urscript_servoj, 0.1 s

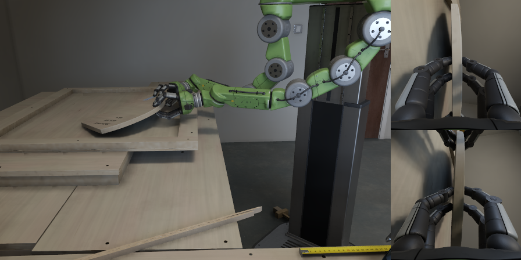R joints 79 -11 44 69 112 -101 -43, 406 -576 1011, 99 5 -13, 13 -5 99, 11, tips 19 -8 145, 18 19 146, -18 15 146, -18 -12 145. L joints -62 32 15 45 112 27 55, 525 -450 1012, 74 -65 -16, 11 -11 99, 11, tips 19 14 146, 18 -13 145, -18 -12 145, -18 15 146. Torso joints 721. Camera 1357 557 1341, -69 -66 -31, -69 73 -2
servoj([1.3781, -0.1991, 0.7741, 1.1977, 1.9553, -1.7555, -0.7559]) # right
rq_move(233) # right
set_thumb([0.019, -0.008, 0.145]) # right
set_index([0.018, 0.019, 0.146]) # right
set_middle([-0.018, 0.015, 0.146]) # right
set_ring([-0.018, -0.012, 0.145]) # right
servoj([-1.0798, 0.5658, 0.2657, 0.7771, 1.9511, 0.4702, 0.9634]) # left
rq_move(233) # left
set_thumb([0.019, 0.014, 0.146]) # left
set_index([0.018, -0.013, 0.145]) # left
set_middle([-0.018, -0.012, 0.145]) # left
set_ring([-0.018, 0.015, 0.146]) # left
set_torso([0.721])

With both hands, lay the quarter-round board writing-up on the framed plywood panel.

servoj([1.3779, -0.1804, 0.7780, 1.1836, 1.9342, -1.7665, -0.7308]) # right
rq_move(255) # right
set_thumb([0.018, 0.014, 0.133]) # right
set_index([0.019, -0.024, 0.117]) # right
set_middle([-0.017, -0.023, 0.121]) # right
set_ring([-0.017, 0.024, 0.123]) # right
servoj([-1.0844, 0.5834, 0.2851, 0.7356, 1.9993, 0.4893, 0.9119]) # left
rq_move(255) # left
set_thumb([0.019, -0.015, 0.128]) # left
set_index([0.018, 0.023, 0.125]) # left
set_middle([-0.018, 0.024, 0.126]) # left
set_ring([-0.018, -0.027, 0.117]) # left
